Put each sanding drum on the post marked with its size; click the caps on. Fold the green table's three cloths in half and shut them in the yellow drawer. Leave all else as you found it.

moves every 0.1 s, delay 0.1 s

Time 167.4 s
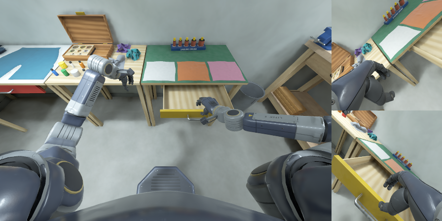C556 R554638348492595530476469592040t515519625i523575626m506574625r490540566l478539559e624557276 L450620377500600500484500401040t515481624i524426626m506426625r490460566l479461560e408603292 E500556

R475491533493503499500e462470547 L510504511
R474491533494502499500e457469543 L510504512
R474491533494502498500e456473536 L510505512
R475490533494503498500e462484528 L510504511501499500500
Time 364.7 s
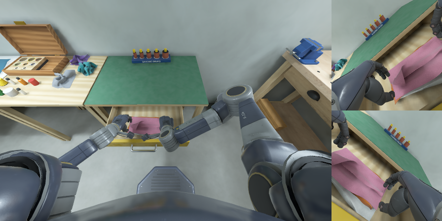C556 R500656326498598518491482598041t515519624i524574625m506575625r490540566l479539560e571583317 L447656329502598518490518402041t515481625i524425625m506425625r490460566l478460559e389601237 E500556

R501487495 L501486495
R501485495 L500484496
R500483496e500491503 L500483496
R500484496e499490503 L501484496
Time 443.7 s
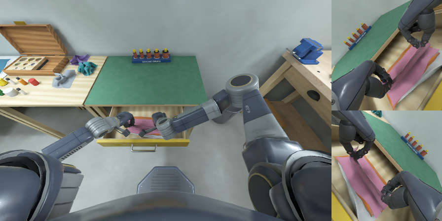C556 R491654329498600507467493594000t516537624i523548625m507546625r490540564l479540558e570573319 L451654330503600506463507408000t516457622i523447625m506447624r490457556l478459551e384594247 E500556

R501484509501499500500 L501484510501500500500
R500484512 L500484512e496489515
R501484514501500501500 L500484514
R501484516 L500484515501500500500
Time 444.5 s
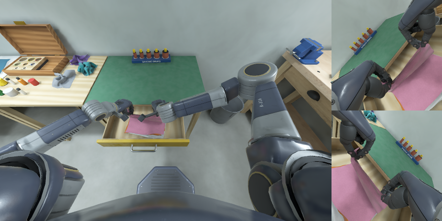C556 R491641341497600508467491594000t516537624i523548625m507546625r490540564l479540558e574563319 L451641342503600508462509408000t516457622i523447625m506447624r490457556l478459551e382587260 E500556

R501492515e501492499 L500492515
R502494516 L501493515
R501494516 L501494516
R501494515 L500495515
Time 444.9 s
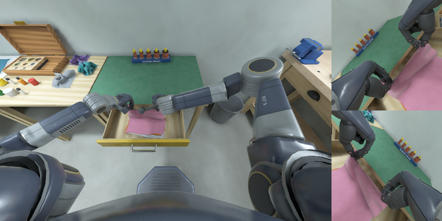C556 R491638348497600509466491594000t516537624i523548625m507546625r490540564l479540558e575559319 L451638349503600508462509408000t516457622i523447625m506447624r490457556l478459551e382584266 E500556

R501495513 L500495513e502493513
R501497509 L501496509
R501498505 L500498505
R501498502 L501499502
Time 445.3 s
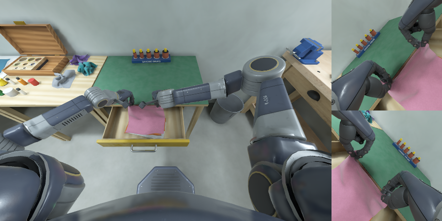C556 R491637354497600508466491594000t516537624i523548625m507546625r490540564l479540558e575558319 L451637355503600508462509408000t516457622i523447625m506447624r490457556l478459551e383582271 E500556

hold
hold
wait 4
R501502498 L500501499
R501505498 L500504498
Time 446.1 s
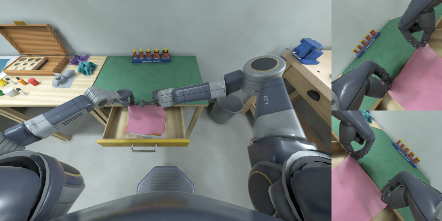C556 R491636354497600509466491594000t516537624i523548625m507546625r490540564l479540558e575558319 L451637355503600509462509408000t516457622i523447625m506447624r490457556l478459551e383582272 E500556

R501508498e496502501 L501507498
R501510498e497504501 L501510498
R501510498 L501511498
R501511497 L501510497
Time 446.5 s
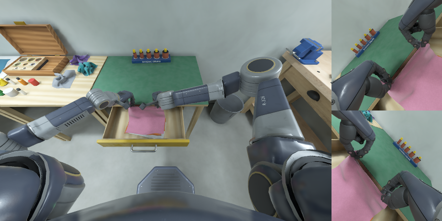C556 R491640354497600509466491594000t516537624i523548625m507546625r490540564l479540558e574559319 L451640355503600509462509408000t516457622i523447625m506447624r490457556l478459551e384584271 E500556

R501510496 L501510496
R501509494 L501510494
R501509491 L501509491
R501510488 L500509488
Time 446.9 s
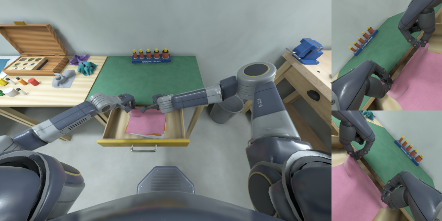C556 R491644352497600509467491594000t516537624i523548625m507546625r490540564l479540558e574563319 L452645353503600509462509408000t516457622i523447625m506447624r490457556l478459551e384587269 E500556

R501509487 L500509487
R501509487e498506500 L501509487
R501509487e496507500 L501509487
R500509487e497507500 L501509487
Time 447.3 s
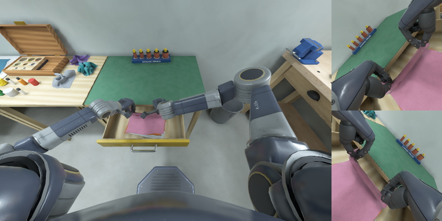C556 R491649347497600509467491594000t516537624i523548625m507546625r490540564l479540558e573567319 L451649348503600509462509408000t516457622i523447625m506447624r490457556l478459551e384591264 E500556

R500509487 L501509488
R501508488 L500508488499500500500
R501508489499500500500 L501508488
R501509489 L501508489
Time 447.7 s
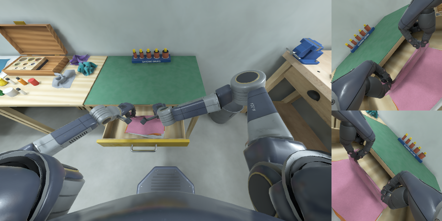C556 R491653342497600509467491594000t516537624i523548625m507546625r490540564l479540558e573570319 L451653343504600508463509408000t516457622i523447625m506447624r490457556l478459551e385593259 E500556

R501508489 L501508489
R501507489 L501507489499500501500
R501507489499500500500e496504500 L500507490
R501507490 L501507490
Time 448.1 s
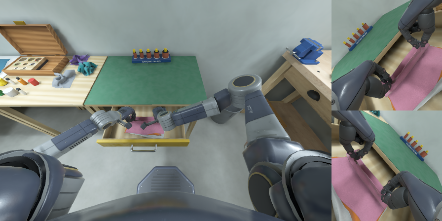C556 R491657338497600508467492594000t516537624i523548625m507546625r490540564l479540558e572574319 L451657339503600507462508408000t516457622i523447625m506447624r490457556l478459551e385596255 E500556

R501507490 L501506490
R501506490 L501506490499500500500
R500506490 L501506489
R500506490499500499500 L500506490
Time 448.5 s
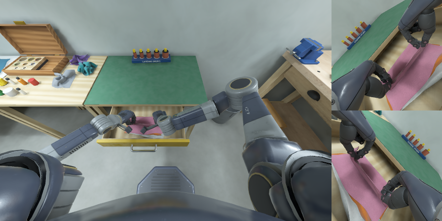C556 R491660334497600507467493594000t516537624i523548625m507546625r490540564l479540558e571576318 L452660335503600506462507408000t516457622i523447625m506447624r490457556l478459551e386597252 E500556

R501506490 L501506491
R501505492 L501505492
R501504494 L501503494499500501500
R501502496 L500502496
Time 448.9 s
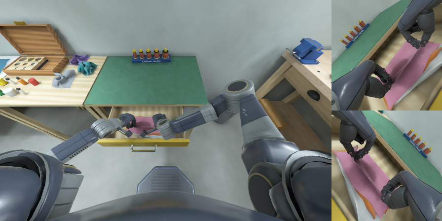C556 R491662330498600506467494594000t516537624i523548625m507546625r490540564l479540558e570579318 L452663331503600506462507408000t516457622i523447625m506447624r490457556l478459551e386599248 E500556

R501501497499500500500
L500500498
hold
hold
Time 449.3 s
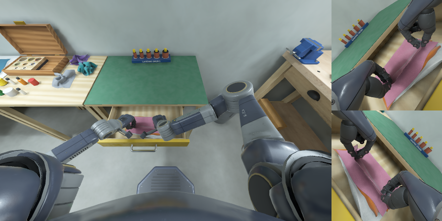C556 R491663329498600505467495594000t516538624i523548625m507546625r490540564l479540558e570579318 L451663330502600505462506407000t516457622i523447625m506447624r490457556l478459551e386599247 E500556

R501500499 L501500498
R500500497 L501501497
R500501496e497498501 L501501496499500500500
R501502495499500500500 L501501495
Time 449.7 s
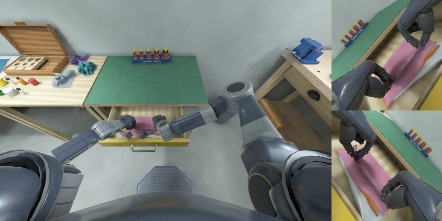C556 R491664328498600505467495594000t516538624i523548625m507546625r490540564l479540558e570580318 L451664329502600505462505407000t516457622i523447625m506447624r490457556l478459551e387599247 E500556

R501502496 L500502496499501501500
R501501496 L501501497
L501500498
hold
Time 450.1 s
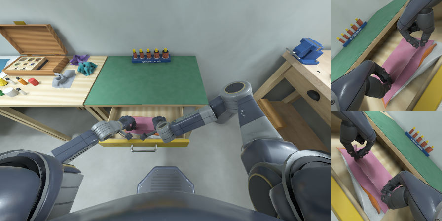C556 R491665327498600504467496594000t516538624i523548625m507546625r490540564l479540558e569580318 L451665328502600504462504408000t516457622i523447625m506447624r490457556l478459551e386599247 E500556

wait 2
Lt497514502
Lt497517503
Lt497517502
Lt497516501
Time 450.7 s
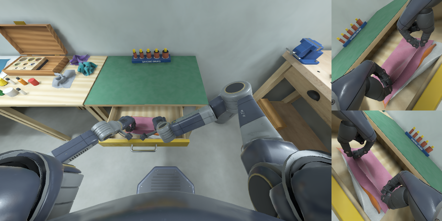C556 R491665327498600504467496594000t516538624i523548625m507546625r490540564l479540558e569580318 L451665328502600504462504408000t513469624i521456622m506454620r490457556l478459551e386599247 E500556

Lt497515500
Lt498512500
hold
hold
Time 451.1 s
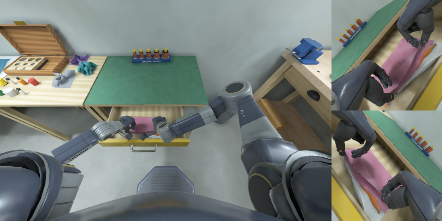C556 R491665327498600504467496594000t516538624i523548625m507546625r490540564l479540558e569580318 L451665328502600504462504408015t510485625i521457621m506455620r490457556l478459551e386599247 E500556

hold
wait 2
Rt498489500
Rt497487501
Rt497486501
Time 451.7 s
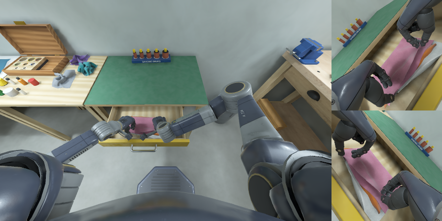C556 R491665327498600504467496594000t516533624i523547624m506544624r490540564l479540558e569580318 L451665328502600504462504408016t510487625i521457621m506455620r490457556l478459551e386599247 E500556

Rt496485500
Rt497486500
hold
hold
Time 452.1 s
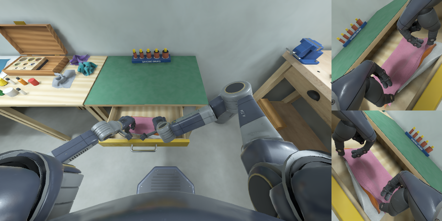C556 R491665327498600504467496594013t512515625i522545623m506541623r490540564l479540558e569580318 L451665328502600504462504408016t510487625i521457621m506455620r490457556l478459551e386599247 E500556

hold
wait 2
R501496499 L500496499t505489500i503473505m501475506r500503510l501502509
R501492498 L500492499t505498500i503469505m501468506
R500487498 L500487499t504508500i502466503m500468504
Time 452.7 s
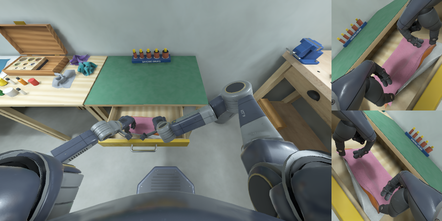C556 R491663327498600504467496594016t511512625i522545623m506541623r490540564l479540558e569580318 L451664328501600504462504408025t513482625i523443625m506442624r490459561l479460556e386598247 E500556

R500483497 L500483499t501520500i500469500m500474501l500500502
R500482496e501488503 L499481499t500523499i500470499m500471499e494488504
R500481496 L499480499t500520498m500475499e493486504
R499481493 L497479499501500500500t500513498e493485501
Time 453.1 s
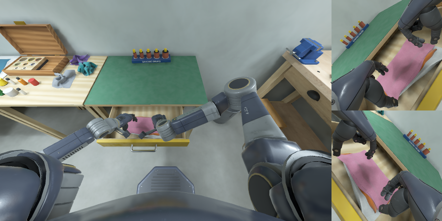C556 R491656326498600504467496594016t511512625i522545623m506541623r490540564l479540558e570576319 L451657328501600504462504408086t515503625i524402626m507404626r490460566l479461560e384595247 E500556

R497481490 L493479498501499499500i500495499
R494480485 L489477499501499499500m500499500
R493481482501500500500 L486475499502500499500
R493485480 L483474499
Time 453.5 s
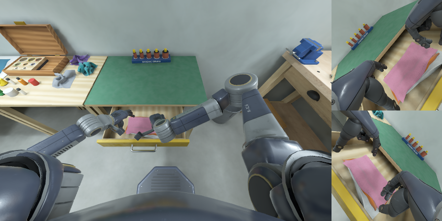C556 R488648321498600504467495594016t511512625i522545623m506541623r490540564l479540558e569572320 L447647328503600505462506408096t515512623i524394624m506394625r490460566l479461560e381587246 E500556

R492490479501500500500e482500502 L482475498502500500500
R491495477e479502502 L482477498502500500500
R491498476501501501500e479508500 L483479499502500499500
R491500473e477512498 L483482499
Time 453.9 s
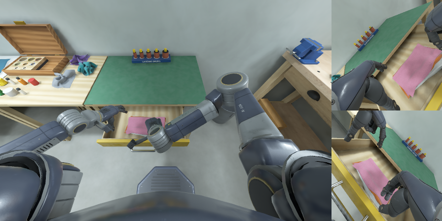C556 R484644312498600506467494594016t511512625i522545623m506541623r490540564l479540558e561572321 L439636327503600508462509408096t515512623i524394624m506394625r490460566l479461560e377574241 E500556

R490501471501501500500e472513497 L483484498502500499500
R490501471502501500500e469513495 L482484498
R491501472e471512494 L481484498502500500500
R491502474501501501500e474512493 L481484498502500500500
